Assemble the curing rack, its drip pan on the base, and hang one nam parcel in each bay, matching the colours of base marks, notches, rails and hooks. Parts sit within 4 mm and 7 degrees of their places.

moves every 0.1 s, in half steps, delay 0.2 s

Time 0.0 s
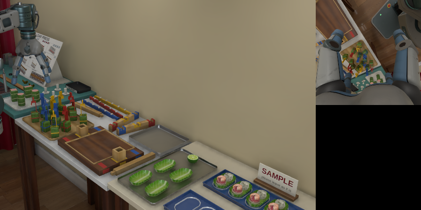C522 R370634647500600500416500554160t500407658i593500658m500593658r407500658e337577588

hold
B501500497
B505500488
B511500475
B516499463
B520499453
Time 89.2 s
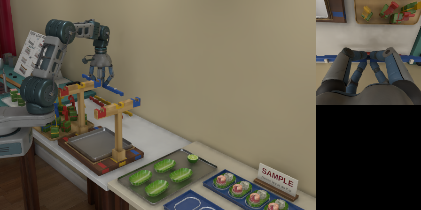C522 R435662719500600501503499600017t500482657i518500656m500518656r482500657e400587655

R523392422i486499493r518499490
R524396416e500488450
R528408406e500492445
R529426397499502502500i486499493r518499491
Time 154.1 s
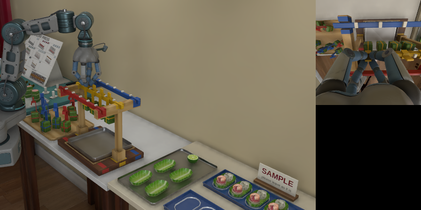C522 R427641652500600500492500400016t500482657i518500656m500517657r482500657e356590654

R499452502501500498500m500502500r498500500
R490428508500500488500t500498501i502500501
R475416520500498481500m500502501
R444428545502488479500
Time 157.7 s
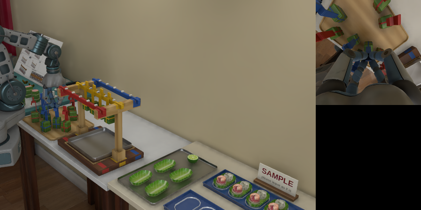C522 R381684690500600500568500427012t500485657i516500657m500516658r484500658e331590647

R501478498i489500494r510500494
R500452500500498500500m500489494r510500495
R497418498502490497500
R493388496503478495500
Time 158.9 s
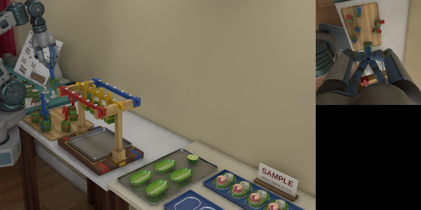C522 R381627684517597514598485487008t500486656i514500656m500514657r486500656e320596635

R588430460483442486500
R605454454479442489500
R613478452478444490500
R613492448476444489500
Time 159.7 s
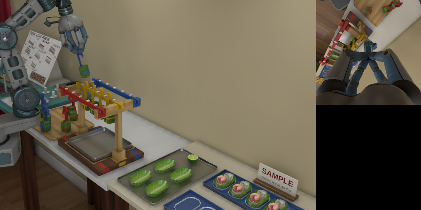C522 R422610663524597505570479569008t500486656i514500656m500514657r486500656e354589634

R584500409478444497500
R583500406477444499500
R584504409477444499500
R583510411478446500500
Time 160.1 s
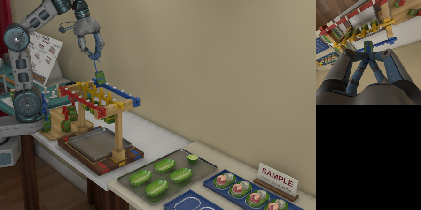C522 R441610645525597500535491593008t500486656i514500656m500514657r486500656e369588626

R574530427486462510500
R566554447497480519500
R557582471505494529500
R545598486506500530500
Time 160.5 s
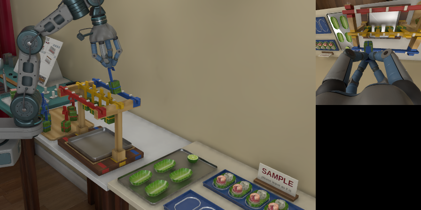C522 R456615631520598497508502600008t500486656i514500656m500514657r486500656e382589620

R528588497505500522500
R512560500502500511500
R503528499
hold
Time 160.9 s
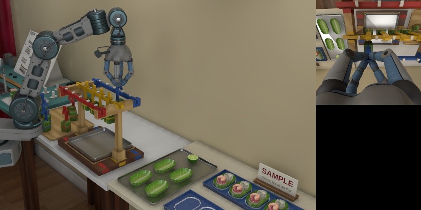C522 R464635628500600500506500600008t500486656i514500656m500514657r486500656e396593618

R500500500500500500500
hold
R500498500
hold
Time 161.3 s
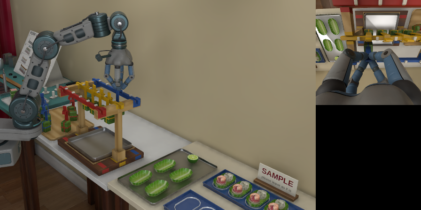C522 R464636628500600500506500600008t500486656i514500656m500514657r486500656e396593618

R501498503
R512498510
R525500521
R533508526500502500500
R531516525t500504498i492500496m501492496r507500496
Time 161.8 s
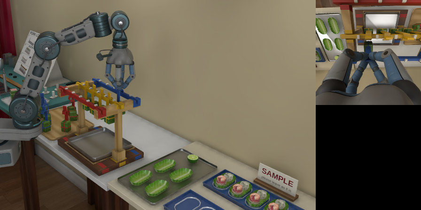C522 R466635630500600500506500600008t500486656i514500656m500514657r486500656e399595620

R521522516t500501500i497500499m500497499r502500499
R508526505t500499500i501500500m500501500r499500500
R500518500t500497500i503500500m500503500r497500500
Rt500496500i504500500m500504500r496500500
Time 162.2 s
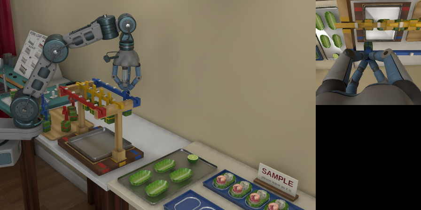C522 R471639634500600500507500600009t500486657i515500657m500514657r485500657e404597622

hold
Rt500498500r498500500
R500496500t500498500i502500500m500503500r498500500
R500478500i502500500
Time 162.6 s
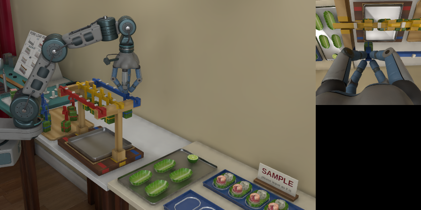C522 R471641634500600500507500600017t500482657i519500657m500518657r481500657e403597622

R499456502t500498501r498500501
R492436509500504488500
R481424518502508475500
R455430542504510469500t500499500m500501500
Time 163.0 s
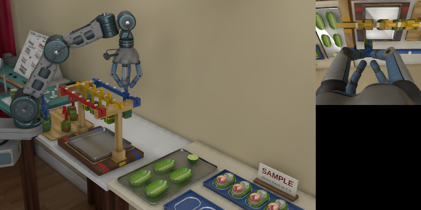C522 R471633635503600500508499600022t500480657i521500657m500521657r479500657e403597623

R433450569506512468500
R420472589513512477500
R412484598518512488500
R412494598519512493500
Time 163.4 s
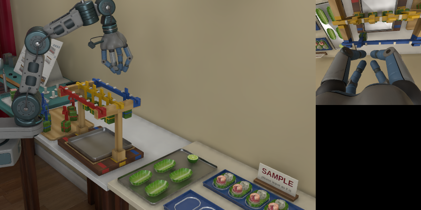C522 R458621648524597505515491598023t500479657i521500657m500521657r479500658e380589625

R411500599519512493500
R410506601519512493500
R412512598520512494500
R416526595520512494500
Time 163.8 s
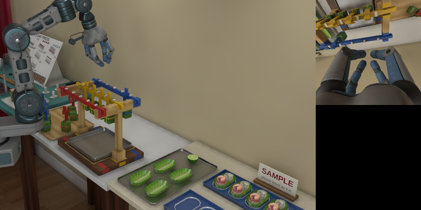C522 R438621669531594516524476594024t500479657i521500657m500521657r479500658e360589627

R417540594518512498500
R421556592506512509500e459506526
R428570584495512523500e491492549
R437584578487512530500e513486556
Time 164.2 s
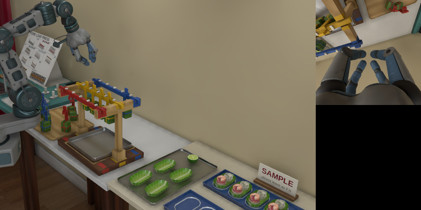C522 R420629688533591524532466588024t500479657i521500657m500521657r479500658e345591630

R443594573486514529500e528488552
R448602564484514528500
R453608557484514528500
R457610555485512526500
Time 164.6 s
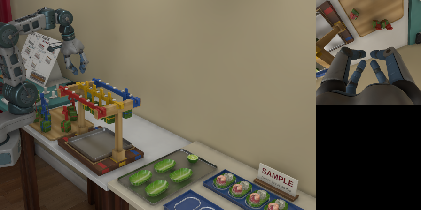C522 R406649703515598510547484587024t500479657i521500657m500521657r479500658e350589642

R460608550487510523500
R471588533493506514500
R486564515
R497534501
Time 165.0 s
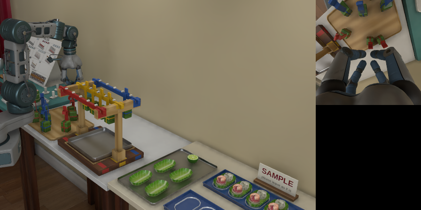C522 R398670712501600499554500584024t500479657i521500657m500521657r479500658e356589653

hold
hold
hold
hold
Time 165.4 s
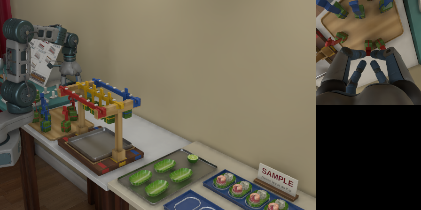C522 R397676713500600500555500584024t500479657i521500657m500521657r479500658e358589656

hold
R500516500500504500500
R501532498500508500500
R500538500
R500530500t500504500i496500500m500495500r505500500
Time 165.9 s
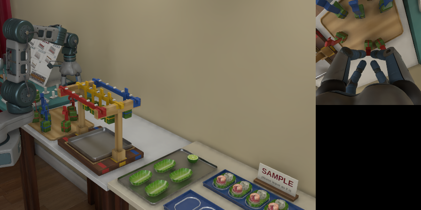C522 R397678713500600500556500583024t500479657i521500657m500521657r479500658e358589657

R500518500
R500508500t500504500r505500500
Rt500501500i499500500m500499500r502500499
Rt500504499i495500498m500494498r506500497
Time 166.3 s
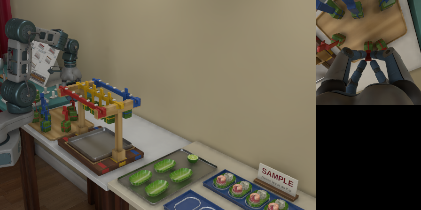C522 R397684713500600500558500582017t500482657i518500657m500518657r482500658e359589659

Rt500507497i490500496m500490495r511500495
Ri490500495
Rm500491496
Rm500492496r509500496
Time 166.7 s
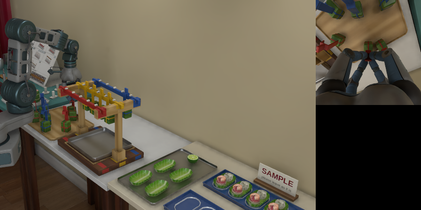C522 R397684713500600500557500582011t500485657i515500656m500514656r486500656e359589659

R501496498i492500496
R501476498t500506497r509500495
R500450500500502500500i491500496m500492496
R500412500500512500500
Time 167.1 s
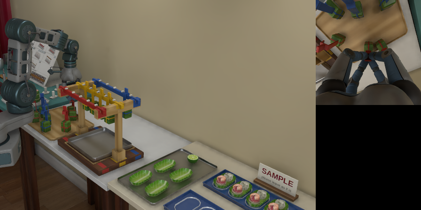C522 R397683713500600500557500582010t500485657i515500656m500514656r487500656e359589658

R500382500500526500500m500491495r509500495
R499370497500546500500
R498376489500560500500
R491402456500564500500
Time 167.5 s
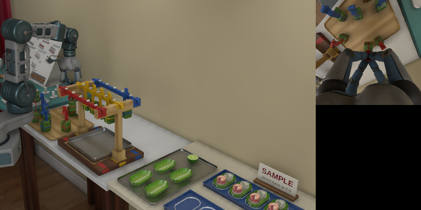C522 R397663713500600500568500573010t500485656i514500656m500514656r487500656e355589654

R483430420499564502500
R480458389499566502500e439506441
R477480375499568502500
R472490367499570502500
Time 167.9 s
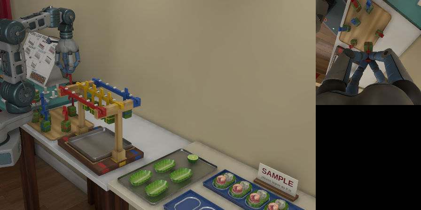C522 R395644701500600501594499535010t500485656i514500656m500514656r487500656e346589644

R473488365499572502500
R473488365497572501500
R476490365497570501500
R485490366497570501500
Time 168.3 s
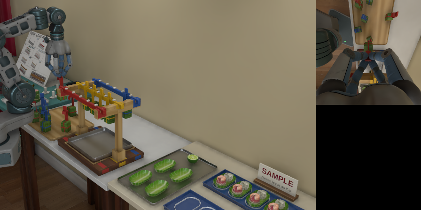C522 R391641673500600501599500485009t500485656i514500656m500514656r487500656e330595633

R500488366496572502500
R527490372496572502500
R553492379499572502500
R575492386499572502500i491499495m500492496r509499495
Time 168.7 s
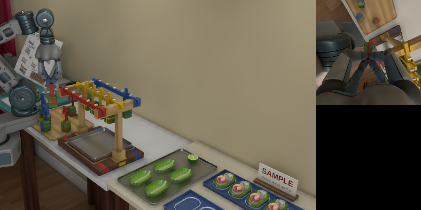C522 R389639648501600501582500443009t500485656i514500656m500514656r487500656e323601635

R587494392497570501500
R592494396497570501500
R594494397497570501500
R594494397497564501500
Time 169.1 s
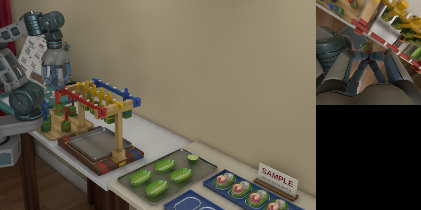C522 R404637625500600501543501410010t500485656i514500656m500514656r487500656e338596640

R593496406498554499500
R577498433498532496500
R557500464
R532500488
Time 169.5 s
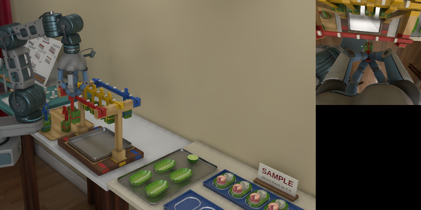C522 R426635603499600501496501400010t500485656i514500656m500514656r487500656e365589630

R513500494498500499500
hold
hold
R507500507
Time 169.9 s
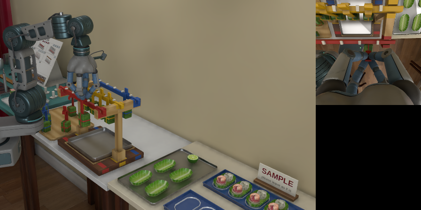C522 R432636600500600500494500400010t500485656i514500656m500514656r487500656e368588628

R517500514
R526500522
R531504525
R526512522t500506497i491499495r509499495
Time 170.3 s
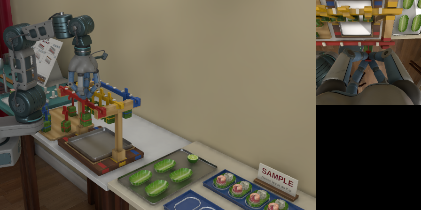C522 R434635602500600500494500400010t500485656i514500656m500514656r487500656e370588628

R517522514t500505498i493499497m500494498r507499497
R507524504t500502499i498500499m500498499r502500499
R502522501t500499500i501500500m500501500r499500500
Rt500497500i503500500m500503500r497500500
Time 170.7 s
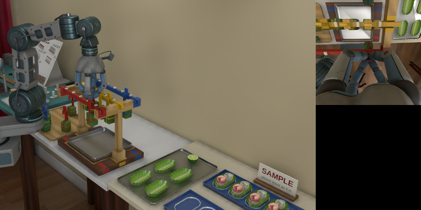C522 R439639606500600500494500400010t500485656i515500656m500514656r487500656e372588628

Rt500497500i503500500m500503500r497500500
R500500500
hold
R500496500t500498500i502500500m500502500r497500500
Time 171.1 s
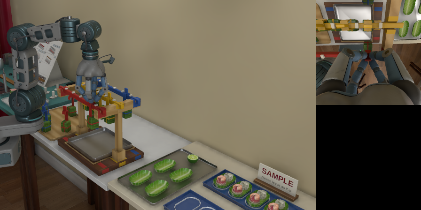C522 R439641606500600500494500400016t500482657i517500656m500517657r483500657e372588629

R500478500i502500501m500503501r497500501
R499454502t500498501i502500501r497500501
R493432510500502493500i502500501m500503501r498500501
R482422524500500486500r498500500
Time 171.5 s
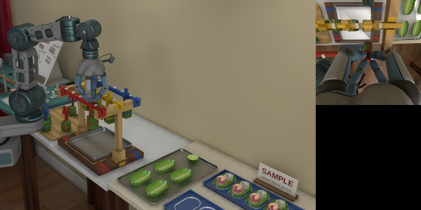C522 R439639606500600500494500400019t500480657i519500656m500519657r481500657e372588629

R457434558499494483500
R439454589499488483500r499500500
R428474606502478489500
R426486609505470496500
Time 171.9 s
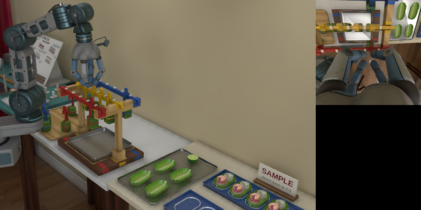C522 R433624615510599500496500400023t500479658i521500657m500521658r479500657e360589634

R427494608506464499500
R426498609506462499500
R425500611507462497500
R426502609507464497500
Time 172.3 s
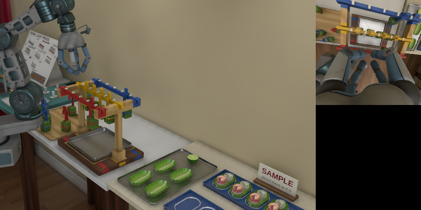C522 R417621638515599505519503402023t500479658i521500657m500521658r479500657e343592637

R426502609507464497500
R425504611505462496500
R426512609506462494500
R427522608506464494500
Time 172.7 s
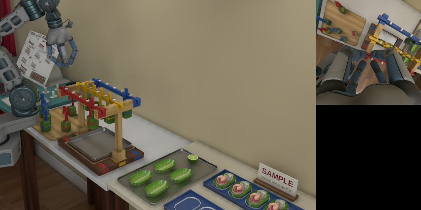C522 R402621658515598512541505409023t500479658i521500657m500521658r479500657e333595636

R431536605501464496500
R432548604494464498500
R434562600489464502500
R439574594487464506500
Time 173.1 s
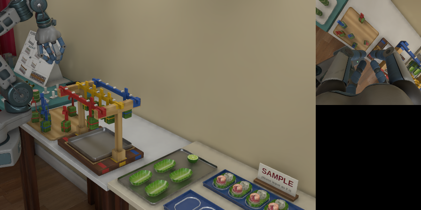C522 R386626680515597518564504424023t500479658i521500657m500521658r479500657e324596632

R446586586487462506500
R449594581487462506500e550484511
R450596577486464507500e551482528
R448598576487464508500
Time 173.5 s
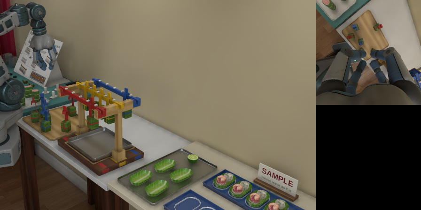C522 R371644701508599510584499446023t500479658i521500657m500521658r479500657e327592637

R454602573489466510500
R459602566492470509500
R471586543497482505500
R488562518
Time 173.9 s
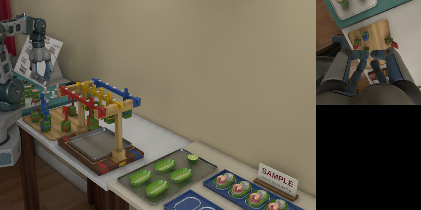C522 R360665716502600501595499469023t500479658i521500657m500521658r479500657e335589651

R498532503
hold
hold
R500500500500500500500
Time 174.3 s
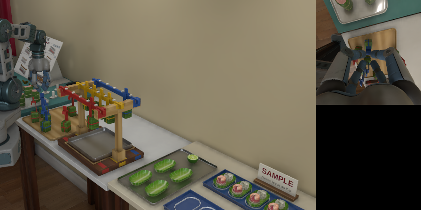C522 R357676720500600500597500474023t500479658i521500657m500521658r479500657e336588655

hold
R500504500
R500516500500498500500
R501530498500496500500
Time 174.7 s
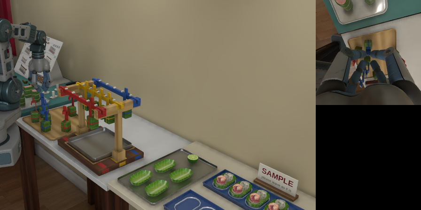C522 R357676720500600500597500474023t500479658i521500657m500521658r479500657e336588655

R500536500500496500500
R500532500t500505500i495500500m500495500r505500500
R500520500
Rt500505500i495500500m500494500r505500500
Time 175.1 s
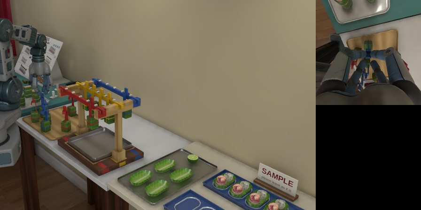C522 R357682720500600500597500476023t500479658i521500657m500521658r479500657e337588658

Rt500503499i497500499m500496499r503500499
Rt500506497i493500496m500492496r507500496
Rt500501500i499500500m500499500r502500500
Rm500499500
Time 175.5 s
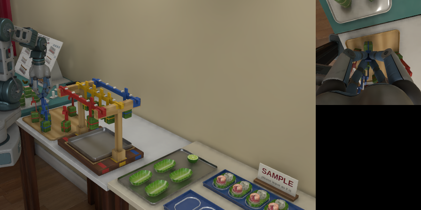C522 R357684720500600500597500476013t500484658i516500657m500516658r483500657e337588658

Rt500501499i498500499m500497498r502500499
Rt500505497i493500496m500491496r507500496
Rt500508495i488500493m500487493r512500493
Rt500507496i489500494m500489494r511500494
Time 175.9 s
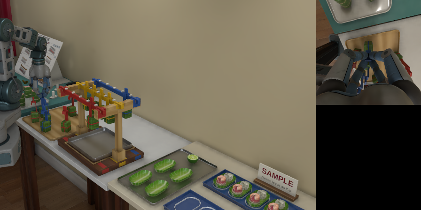C522 R357684720500600500597500476011t500485657i515500657m500515657r484500657e337588658

R500496500i490500495
R500476500
R501450498t500506498m500490495
R499412494503506499500
